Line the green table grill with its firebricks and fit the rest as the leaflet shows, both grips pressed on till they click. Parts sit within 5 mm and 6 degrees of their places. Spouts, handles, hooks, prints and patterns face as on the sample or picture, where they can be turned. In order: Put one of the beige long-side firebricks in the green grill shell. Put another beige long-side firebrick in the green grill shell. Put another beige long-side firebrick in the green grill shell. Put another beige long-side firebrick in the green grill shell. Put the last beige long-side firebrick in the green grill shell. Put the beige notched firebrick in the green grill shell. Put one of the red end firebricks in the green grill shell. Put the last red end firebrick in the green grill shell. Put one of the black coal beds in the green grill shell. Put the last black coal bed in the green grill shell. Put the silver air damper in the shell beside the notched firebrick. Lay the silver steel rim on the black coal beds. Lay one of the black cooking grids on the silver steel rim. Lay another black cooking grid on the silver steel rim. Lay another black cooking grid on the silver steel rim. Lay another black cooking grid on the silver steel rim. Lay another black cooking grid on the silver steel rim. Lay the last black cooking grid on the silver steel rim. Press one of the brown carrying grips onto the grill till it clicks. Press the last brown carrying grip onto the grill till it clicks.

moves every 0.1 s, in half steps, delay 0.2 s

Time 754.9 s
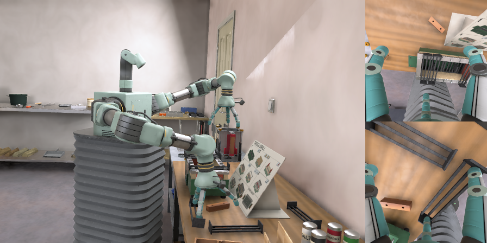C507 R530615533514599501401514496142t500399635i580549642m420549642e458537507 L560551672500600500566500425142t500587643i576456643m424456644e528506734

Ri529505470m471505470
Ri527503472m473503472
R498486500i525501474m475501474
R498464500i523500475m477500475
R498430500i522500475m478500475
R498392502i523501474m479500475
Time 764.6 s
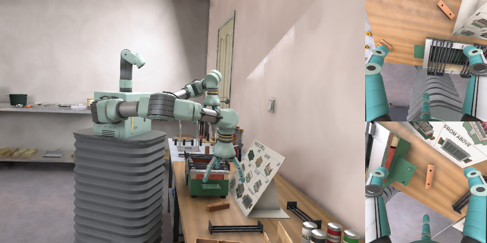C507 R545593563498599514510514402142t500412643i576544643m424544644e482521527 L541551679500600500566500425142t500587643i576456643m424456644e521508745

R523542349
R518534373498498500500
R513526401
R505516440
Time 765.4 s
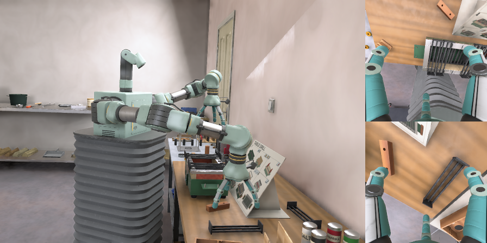C507 R550603528498599514511514402142t500412643i576544643m424544644e482530525 L541551679500600500566500425142t500587643i576456643m424456644e521508745

hold
R498516500
R500534498500498500500
R500554498
R502562500
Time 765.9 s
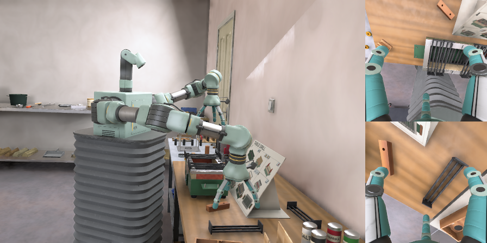C507 R551604528499599514511514402142t500412643i576544643m424544644e482531525 L541551679500600500566500425142t500587643i576456643m424456644e521508745

R500564500
R498560500
R496552500
R496540500
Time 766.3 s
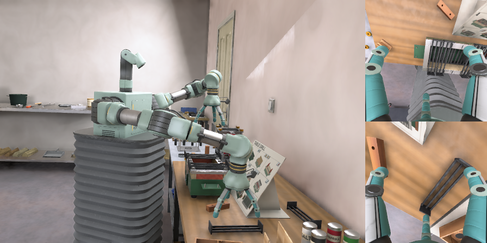C507 R551613528498599514512514402142t500412643i576544643m424544644e484537527 L541551679500600500566500425142t500587643i576456643m424456644e521508745

R496526500
Rt500498498i502501498m497501498
Rt500489492i510506492m490506492
Rt500488491i511506491m489506491
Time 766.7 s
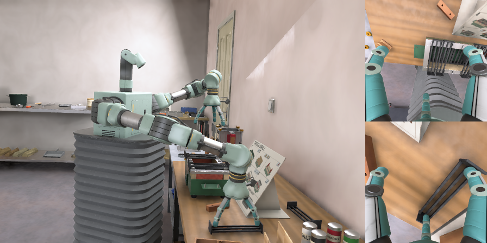C507 R551620528498599514512514402142t500412643i576544643m424544644e485542529 L541551679500600500566500425142t500587643i576456643m424456644e521508745

Rt500491494
Ri508504494
Ri509503493m492503494
Ri510503493m491503494
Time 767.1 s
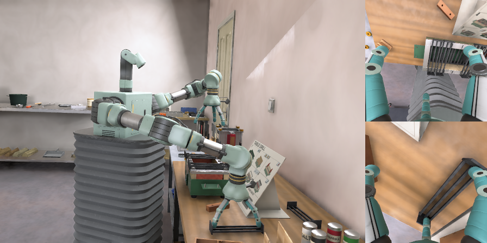C507 R551621528498599514512514402142t500401635i580548639m419548639e485542529 L541551679500600500566500425142t500587643i576456643m424456644e521508745

Ri511503493m490503493
Ri512503492m488503492
R496494502i513504492m487503492
Ri514503491m486503491
R496494504i515504490m485503490
R496496504i517503489m484503489
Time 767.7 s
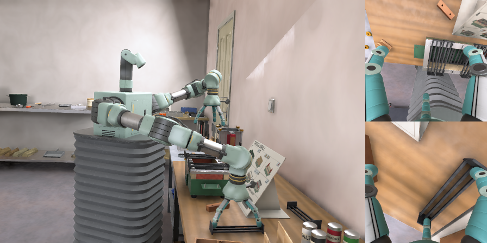C507 R551622528498599514512514402142t500400635i581550637m420549638e485542529 L541551679500600500566500425142t500587643i576456643m424456644e521508745

R496496504m482504488
R496494502i518503488m481504487
R496484502i519504487m480504486
R496472500i520504486m479504486
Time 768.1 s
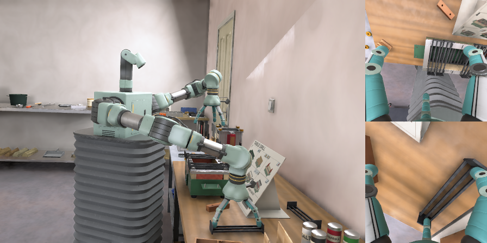C507 R551621528498599514512514402142t500400635i581550637m420549638e485542529 L541551679500600500566500425142t500587643i576456643m424456644e521508745

R496462500i521504485m478505485
R494458500i522504484m477505484
R494466502i523504483m476505482
Ri524504482m475505481
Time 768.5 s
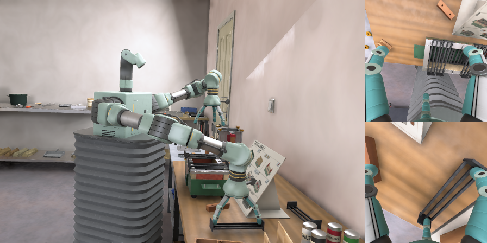C507 R551618528498599514512514402142t500400635i581550638m419549638e484540528 L541551679500600500566500425142t500587643i576456643m424456644e521508745

Ri525505482m474505480
Ri526505481m474505479
Ri527505479m473505477
Ri529505476m472506474
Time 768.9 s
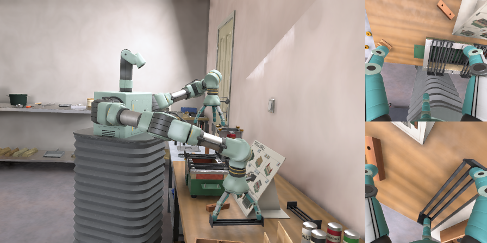C507 R551615528498599514512514402142t500400635i580549639m419550640e484538527 L541551679500600500566500425142t500587643i576456643m424456644e521508745

Ri530506472m471506470
R496484500i531506470m470507468
R496462500i532507467m472505470
R496430504i531505468m474503472
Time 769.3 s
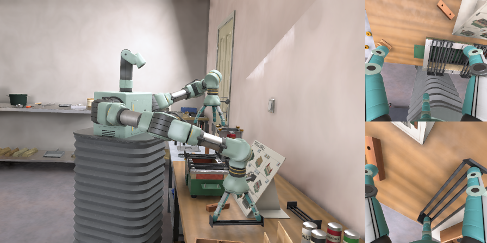C507 R551615528498599514512514402142t500400635i579549642m420549642e484538527 L541551679500600500566500425142t500587643i576456643m424456644e521508745

R495394512i529504471m476501474
R491370530i527502473m478499476
R486358551i524501474m477500475
R484364579500502500500i522500476m477500475
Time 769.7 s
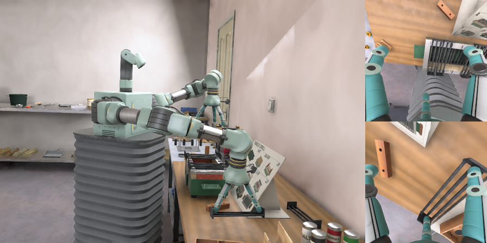C507 R551605529499599514512514402142t500400635i581548642m421548643e483533526 L541551679500600500566500425142t500587643i576456643m424456644e521508745

R479380603i522501475m476501474
R476400623i522502474m477501474
R473424640i523503474m477502474
R469442650498502500500i523504474m477503474
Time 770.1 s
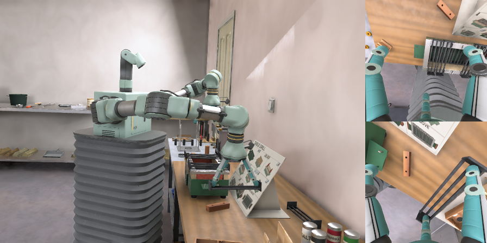C507 R549585541499599514511514402142t500400635i581545643m421544644e480519525 L541551679500600500566500425142t500587643i576456643m424456644e521508745

R470454656i523504474m477503474
R468462658500502500500i522504474m477503474
R470464658500502500500i522505474m478504474
R470468658i522505474m478504474
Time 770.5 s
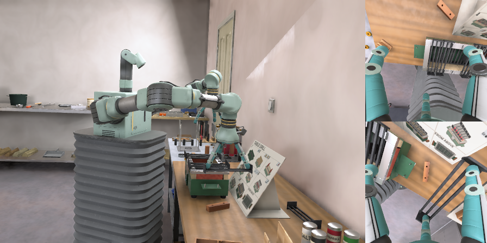C507 R545576564499599513510513401142t500400635i581545643m421544644e480512528 L541551679500600500566500425142t500587643i576456643m424456644e521508745

R470466658500502500500i522505474m478504474
R468468660i522505474m478504474
R468466660500502500500i522505474m478504474
R468468660i522505474m478504474
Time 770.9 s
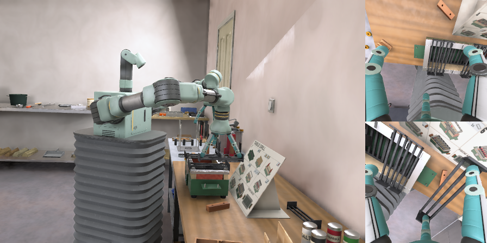C507 R542572585499599513509513401142t500400635i581545643m421544644e486508535 L541551679500600500566500425142t500587643i576456643m424456644e521508745

R470470658500502500500i522505474m478504474
R470476658i522505474m478504474
R470488658500502500500i522505474m478504474
R469510650i522505474m478504474
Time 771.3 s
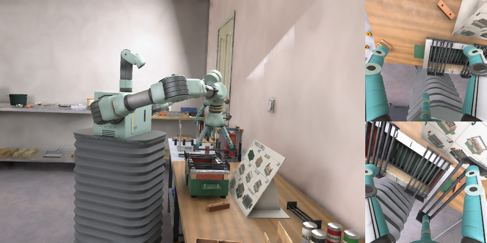C507 R538568610499599513508513401142t500400635i581545643m421544644e493505549 L541551680500600500566500425142t500587643i576456643m424456644e521508745

R473542634500502500500i522505474m479505474
R477562603i522505474m479505474
R485570565i522506474m479505474
R490556533i522506474m479504474
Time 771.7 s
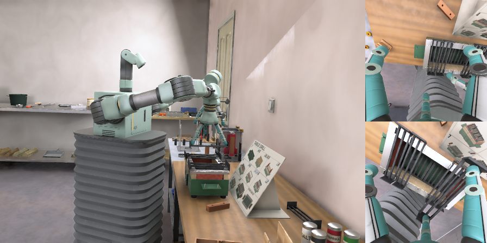C507 R533570636499599513507513401142t500400635i581546643m421545644e499505565 L541551680500600500566500425142t500587643i576456643m424456644e521508745

R493534512i521505474m479504474
Ri522505475m479504475
Ri522505475m479504475
Ri522505475m479504475
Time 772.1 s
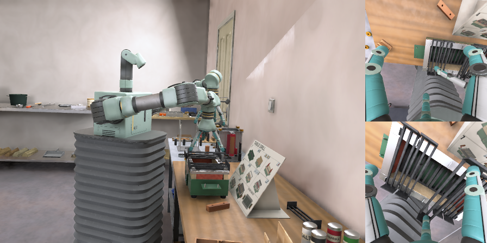C507 R532579643499599513507513401142t500400635i580547643m421545644e502511571 L541551679500600500566500425142t500587643i576456643m424456644e521508745

Ri522505475m479504475
R498496498i522505475m479504475
Ri522505475m479503475
Ri522504475m479503475
Ri522504475m479503475
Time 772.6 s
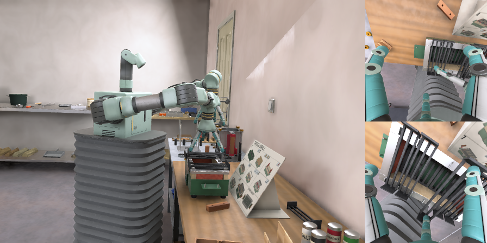C507 R532579643499599513507513401142t500400635i581547642m421546644e503512572 L541551680500600500566500425142t500587643i576456643m424456644e521508745

Ri522504475m479503475
Ri522504475m479503475
Ri522504475m479503475
Ri522504475m479503475
Ri522504475m479503475
Ri522504475m479503475
Ri522504475m478503475
R496500498i522504475m478503475
R496512498500498500500i522504475m478503475
R496528496i522504475m478503475
R498540496i522504475m478503475
R498544496i522504475m478503475
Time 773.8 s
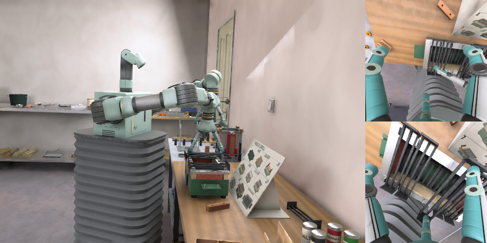C507 R532580643499599513507514401142t500400635i580547643m421546644e503512571 L541551680500600500566500425142t500587643i576456643m424456644e521508745

R496542498i522504475m478503475
R496536498i522504475m478503475
R498524496500500500500i522504475m478503475
R498512492i522504475m478503475
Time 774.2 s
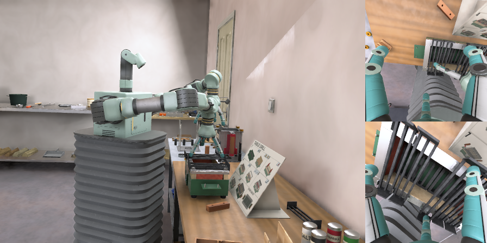C507 R532587642498599514508514401142t500400635i580547643m421546644e504517571 L541551679500600500566500425142t500587643i576456643m424456644e521508745

Ri522504474m479503475
R500498494i522504474m479503475
Ri522504474m479503475
Ri522504474m479503475
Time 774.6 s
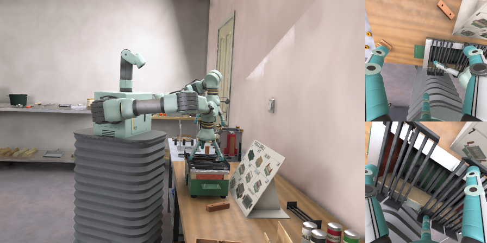C507 R532590642498599514508514401142t500400635i580547643m421546644e504519571 L541551680500600500566500425142t500587643i576456643m424456644e521508745

Ri522504474m479503475
Ri522504474m479503475
Rt500504503i515500484m485500484
R498494498t500508505i500497498m499498497
Rt500508505i497498500m503499500
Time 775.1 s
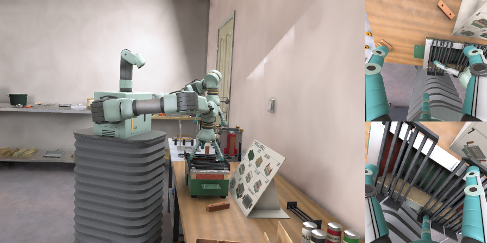C507 R532590642498599514508514401142t500400635i580547643m421546644e504519570 L541551680500600500566500425142t500587643i576456643m424456644e521508745

R496490500t500506504i498502501m502502501
R496490500t500504503i497501502m503501502
R496488500t500504503i497499502m503499502
R496488498t500501500i499500501m502499501
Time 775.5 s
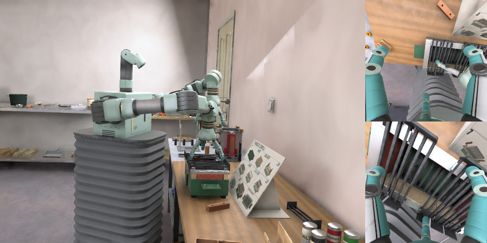C507 R532590641498599514508514401142t500409641i578545641m421545641e504519570 L541551679500600500566500425142t500587643i576456643m424456644e521508745

R496488498t500506503i491495505m510494505
R496490498t500499500i500501500m500501500
R496492498t500505502i493496503m507496503
Rt500499500i503501499m497502499
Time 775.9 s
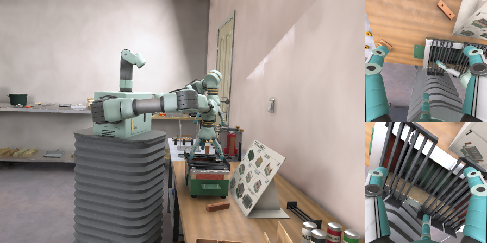C507 R532588641498599514508514401142t500413643i574543644m427542645e504518570 L541551680500600500566500425142t500587643i576456643m424456644e521508745

hold
hold
Rm498501499
hold
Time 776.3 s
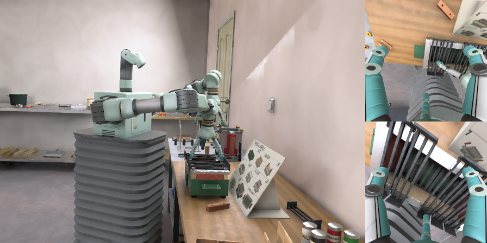C507 R532588641498599514508514401142t500413644i574543644m426543644e504517570 L541551680500600500566500425142t500587643i576456643m424456644e521508745

R498496498
R498480498 L510494494
R496458496 L529492487
R485436473500508502500 L559488475
R471424439500518504500 L582486466
R455430400500528508500 L588484464
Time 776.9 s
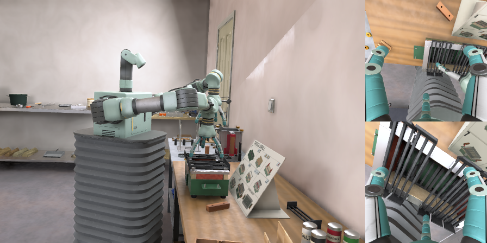C507 R532586641498599514508514401142t500412644i576543644m424544644e503516570 L543551679500600500566500425142t500587643i576456643m424456644e522508744

R442444371500536510500 L578486466
R433462351500542510500e437488357 L555490477
R428474345501546512500
R426484343501546512500
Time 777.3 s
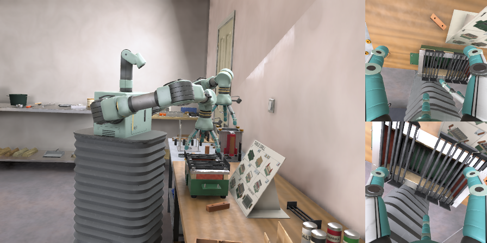C507 R527575629497599514496514401142t500412644i576543644m424544644e498509558 L556549674499600500566500425142t500587643i576456643m424456644e526505736

R426488343501546512500 L500496498
R426492343501546512500
R426492341501546512500
R428492341501546512500
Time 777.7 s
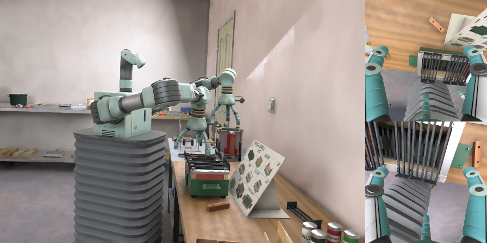C507 R515572602495599516468514406142t500412644i576543644m424544644e485509535 L560549673500600500566500425142t500587643i576456643m424456644e528504734

R428492341501548512500
R428492341501546512500
R426492341499546514500
R426492343499546514500
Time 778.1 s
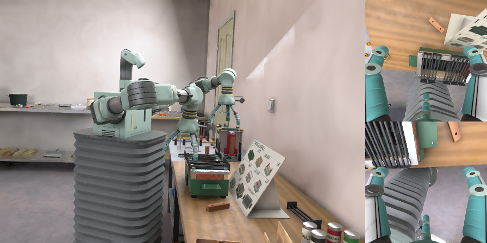C507 R505571578493598518445512418142t500412644i576543644m424544644e466510515 L560549672500600500566500425142t500587643i576456643m424456644e528504734

R426490343499546512500
R428492343501546512500
R428492343501546512500
R428492343501546512500
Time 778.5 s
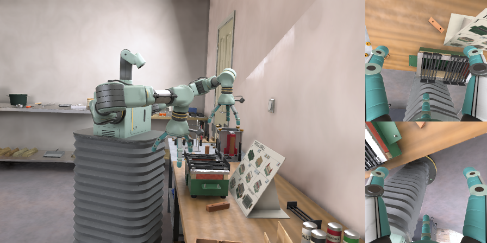C507 R495570556492598520427508432142t500412644i576543644m424544644e443513503 L560548672500600500566500425142t500587643i576456643m424456644e528504734

R428492343499546512500
R428492343499546512500
R428492343499548512500e416516496
R428492343499546512500e430512499
